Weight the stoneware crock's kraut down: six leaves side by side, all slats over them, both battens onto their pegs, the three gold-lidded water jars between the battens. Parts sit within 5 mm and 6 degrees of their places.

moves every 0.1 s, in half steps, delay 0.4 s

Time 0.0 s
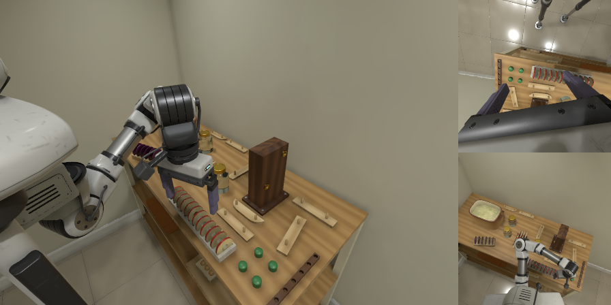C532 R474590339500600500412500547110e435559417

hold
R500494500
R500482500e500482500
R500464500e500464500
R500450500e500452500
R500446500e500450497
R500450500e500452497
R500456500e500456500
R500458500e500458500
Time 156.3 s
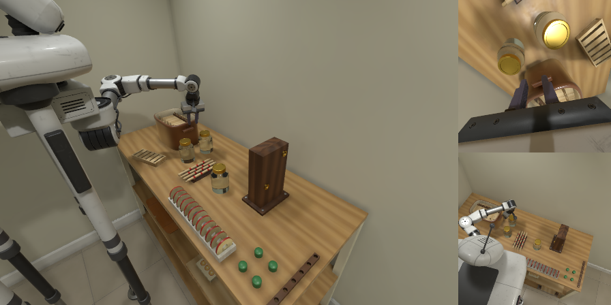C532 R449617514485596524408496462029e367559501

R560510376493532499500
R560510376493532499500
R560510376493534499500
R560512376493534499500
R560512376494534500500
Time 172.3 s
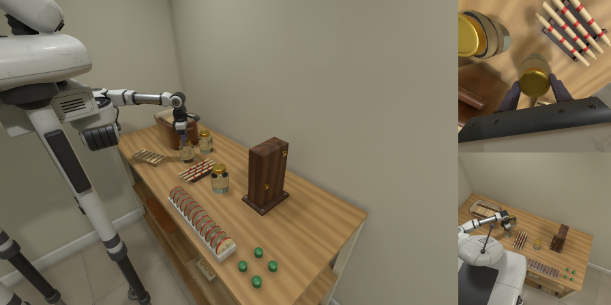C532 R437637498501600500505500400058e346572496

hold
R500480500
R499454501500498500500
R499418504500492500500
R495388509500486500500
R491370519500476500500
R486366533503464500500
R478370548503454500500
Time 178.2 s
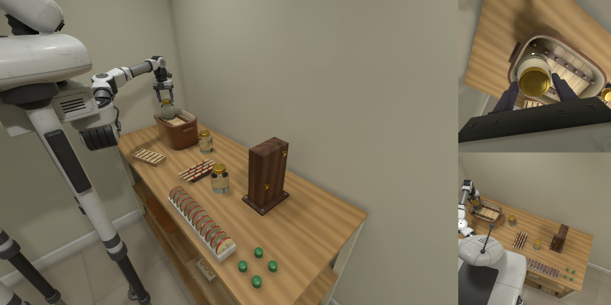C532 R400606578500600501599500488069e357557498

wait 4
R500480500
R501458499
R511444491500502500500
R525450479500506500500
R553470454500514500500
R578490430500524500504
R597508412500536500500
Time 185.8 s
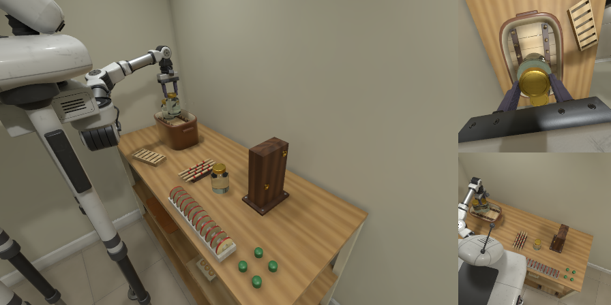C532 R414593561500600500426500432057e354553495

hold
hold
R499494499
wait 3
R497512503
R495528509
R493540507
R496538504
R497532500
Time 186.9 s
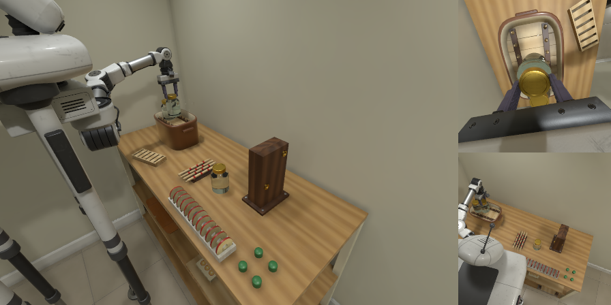C532 R414594561500600500427500432057e353553495

R499524501
R500518500
R500512500
hold
hold
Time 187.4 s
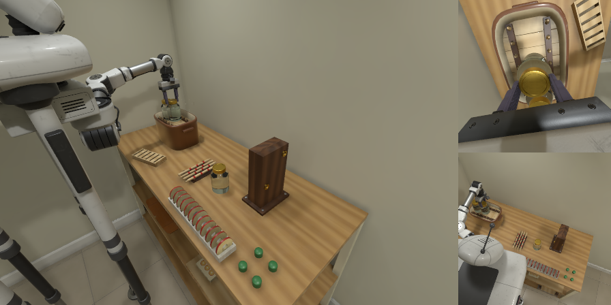C532 R413603562500600500427500432057e352559496

hold
hold
hold
R500500500500500500511
R500498500
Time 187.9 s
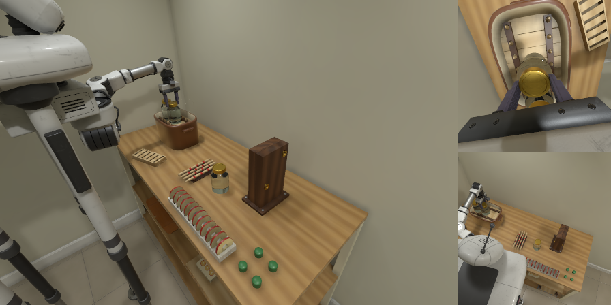C532 R413606562500600500427500432057e351560496

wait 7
R500502500
hold
hold
hold
R500480500
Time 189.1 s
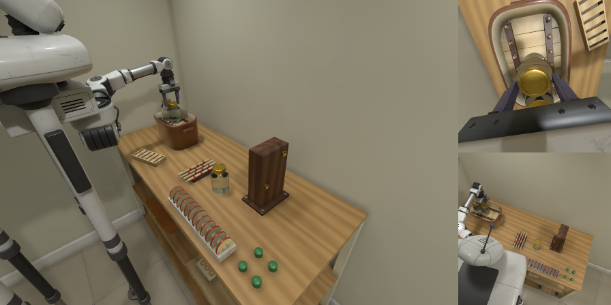C532 R413606562500600500427500432068e352560496

R501460499
R505448491
R512454478
R529466451500502500500
R546480420
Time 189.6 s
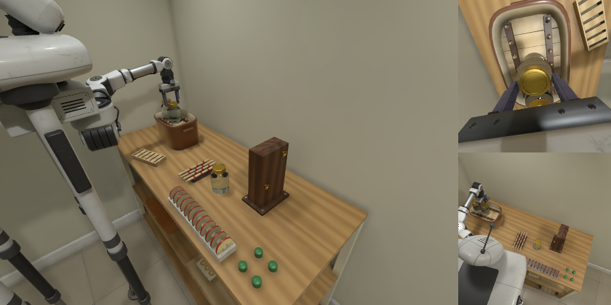C532 R413604562500600500427500432068e352559496

R559492397500504500500
R565500388500504500503
R567506385500504500500
R569510384497504500505
R567512385497506500500
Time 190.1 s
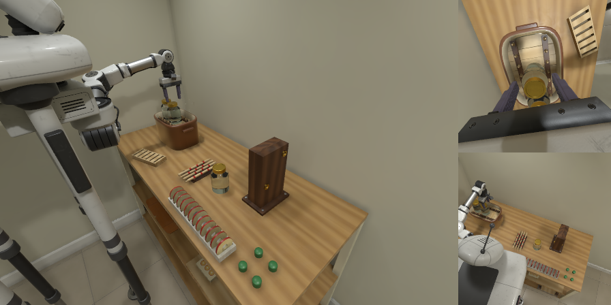C532 R421595548500600500426500433068e350553494

R567514385499506499500
R567516385499506499500
R569518384499506499503
R569520384500508500500
R567522385500508500500
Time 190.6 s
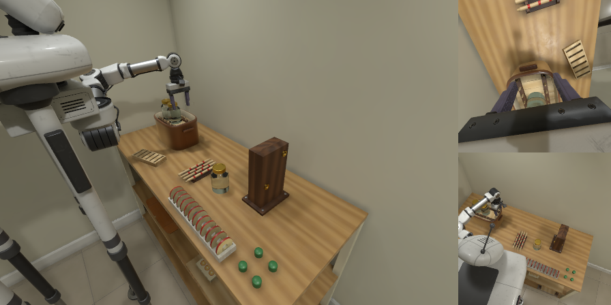C532 R437597519500600500423500437073e351551494

R566522387499506499500
R566524387499506499500
R566524387499506499500
R566526387500506500500
R566528387500504500500e604500511
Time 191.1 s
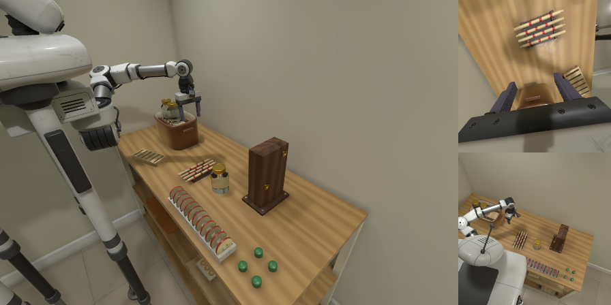C532 R452602493500600501419500441076e360549496

R566530387500504500500e615524513
R566534390499504499500e619526506
R565536391499504499500e619516495
R558538401
R550538413
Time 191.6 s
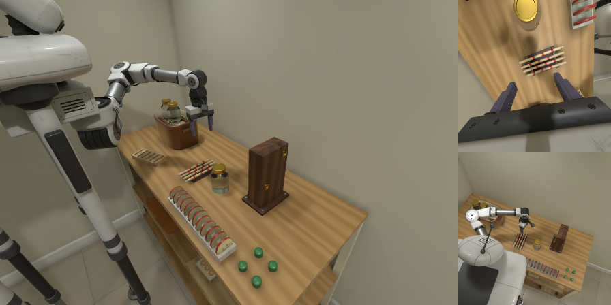C532 R469609461500600501417500445076e388549500

R537538436
R525536458
R513530480
R505522494
R500514500
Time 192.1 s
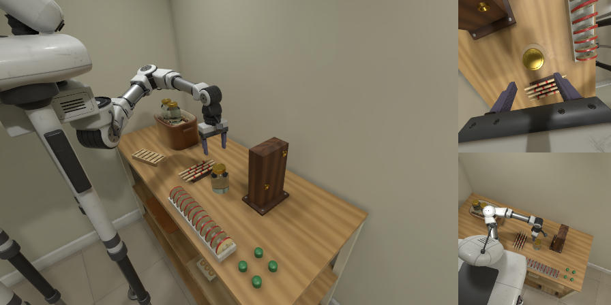C532 R482618439500600500416500446076e410551498

R499508501
R500504500
hold
hold
hold
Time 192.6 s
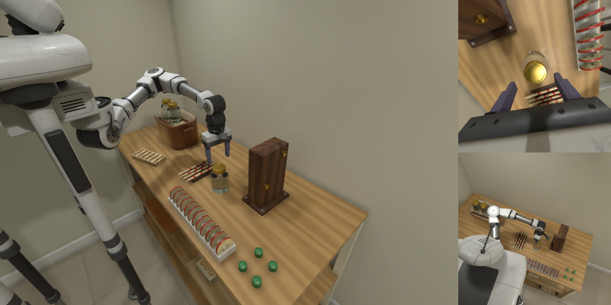C532 R484624435500600500416500446076e418554496

R499518501
R497538500
R497556500
R499556501
R500542500
R500526500501500499460
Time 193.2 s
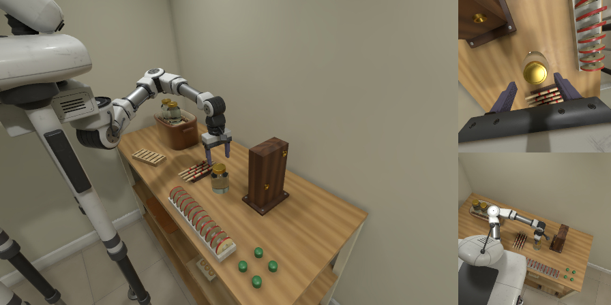C532 R484626435500600500416500446076e418554496

R499512499501500499460
R499506499500500500460
hold
R501500501500500500460
R500500500500500500460
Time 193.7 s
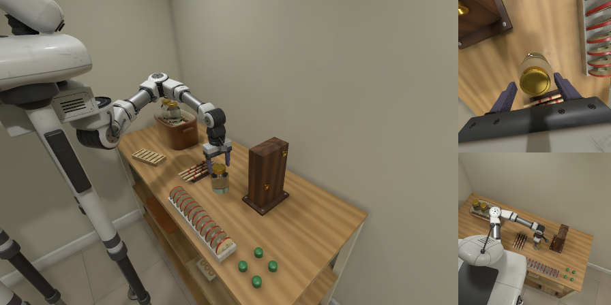C532 R484637435501600500416501446076e419560497

R501500501500500500490
R501500501500500500490
R500500500500500500490
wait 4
R500480500
R500460500
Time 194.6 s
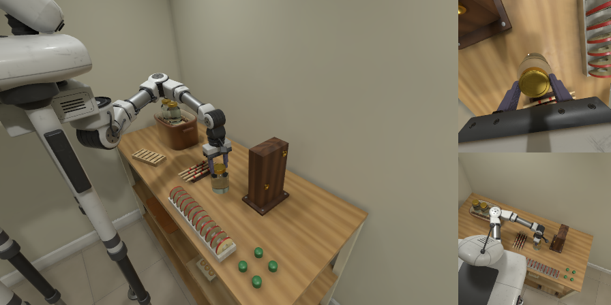C532 R484637435501600500416500446057e419560497

R503438500
R499428504
R487428523
R474434546
R458438575
R449438594
R442442607
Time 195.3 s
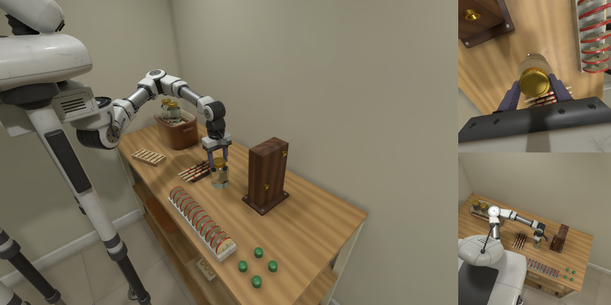C532 R484626436500600500416500446057e416553497

R441446609
R440450610
R440454610
R440456613
R440456613
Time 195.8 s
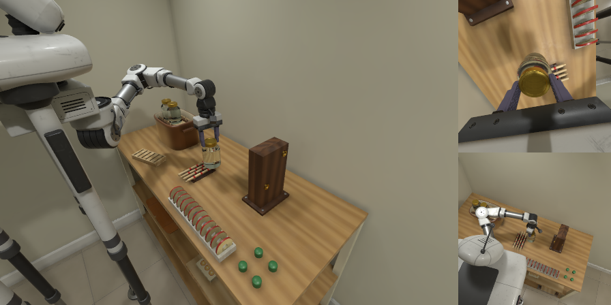C532 R474612454501600500416500446057e395550500

R440458613
R440460610
R440462613
R440464613
R438466615
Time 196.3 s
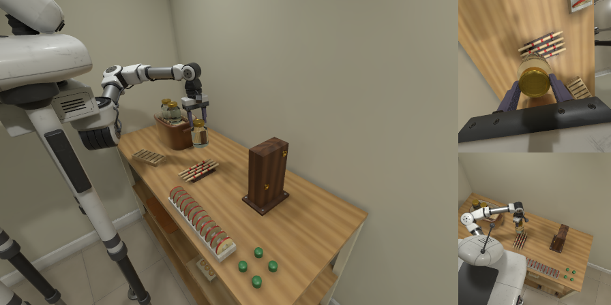C532 R459601482501600500416501446057e370551500

R438468615
R438472615
R440476613e485480486
R444482606e492474488
R449488594e500484494
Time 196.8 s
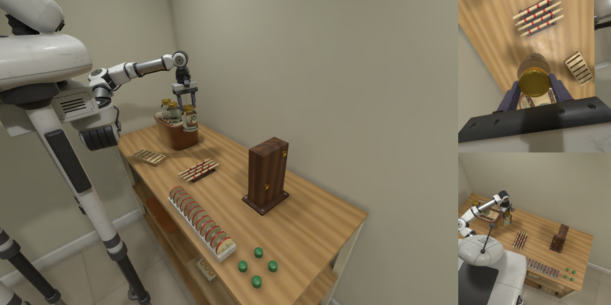C532 R444593511500600500416500446057e356553496

R462502571e503502503
R477514549e502510504
R491520524e502512504
R498516509e500510503
R501510499e499506501
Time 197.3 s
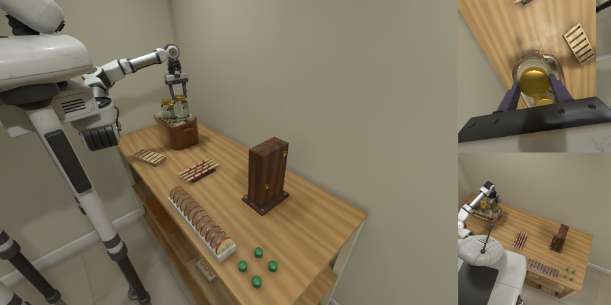C532 R430588538500600500416500446057e353550494

R501504499e497504500
hold
hold
hold
hold
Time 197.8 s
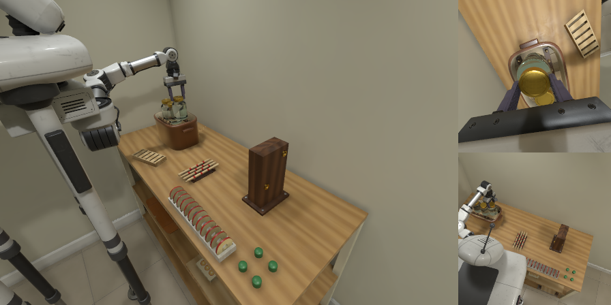C532 R426593545500600501416501446057e352553495

hold
R499494499
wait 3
R497512503
R495530506
R495542506
R497540503
R499532499
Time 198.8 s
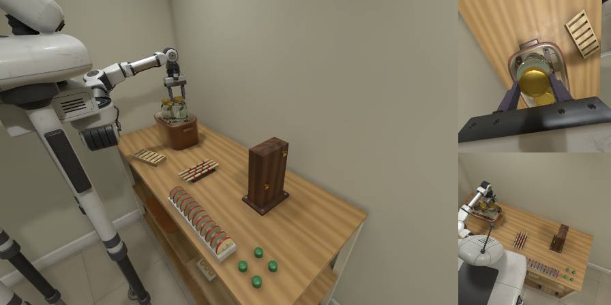C532 R426593545500600501416501446057e352553495

R499524499
R500516500
R500512500
hold
R499498499
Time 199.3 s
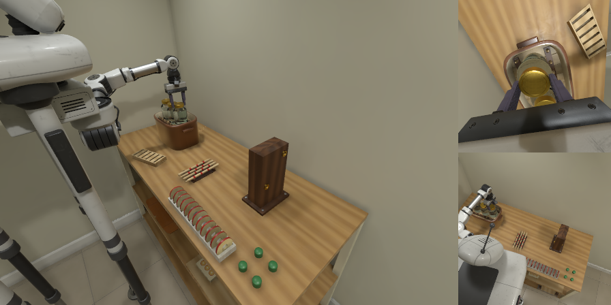C532 R426604545500600501416501446057e350559496

hold
hold
R499500499500502500511
R499498499
hold
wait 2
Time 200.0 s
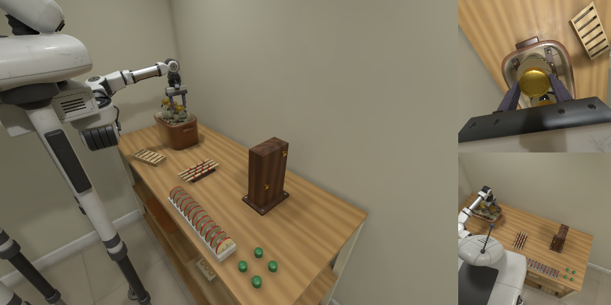C532 R426606546501600501416501446057e350560496

hold
hold
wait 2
R500478500
R500454500500500500523
R500426500
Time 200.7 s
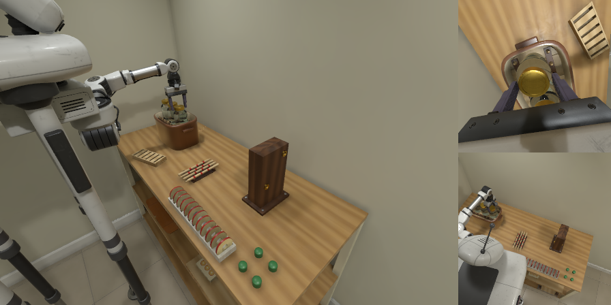C532 R426606545501600501415501447068e350560496

R500412500500500500540
R500402500500500500540
R501402501500500500537
R503408500
R500422500
R500446500
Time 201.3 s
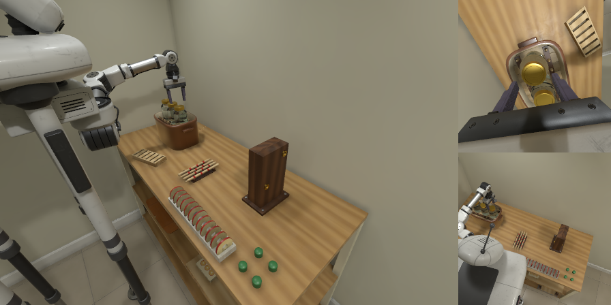C532 R425593546501600501415501447073e352553495

R500468500
hold
R500496500
hold
hold
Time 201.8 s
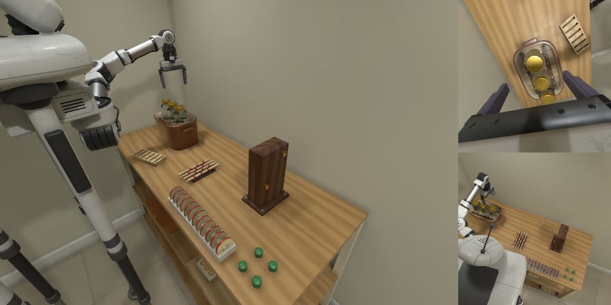C532 R425573546501600501415501447110e357544493

hold
hold
R500502500
hold
hold
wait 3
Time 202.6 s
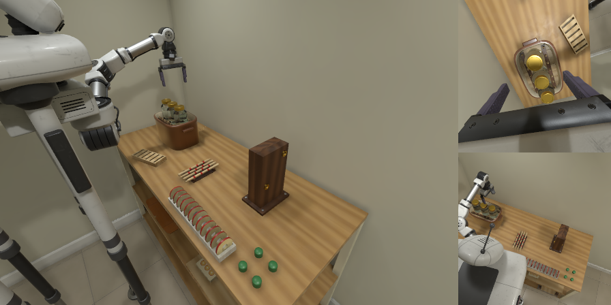C532 R426571546501600501415501447110e358543493

hold
hold
hold
hold
hold
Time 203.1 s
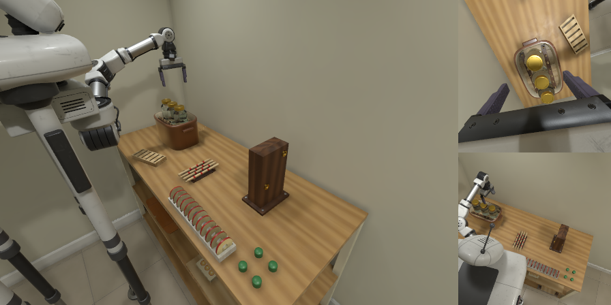C532 R426571546501600501415501447110e358543493

hold
hold
hold
hold
hold
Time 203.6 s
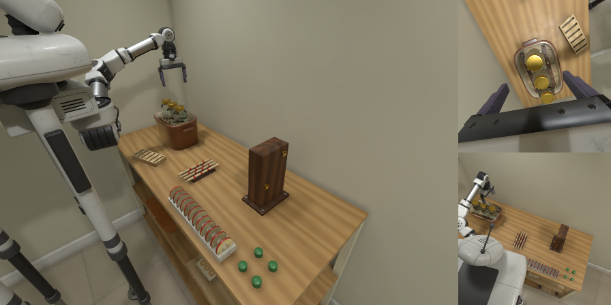C532 R426571546501600501415501447110e358543493

done
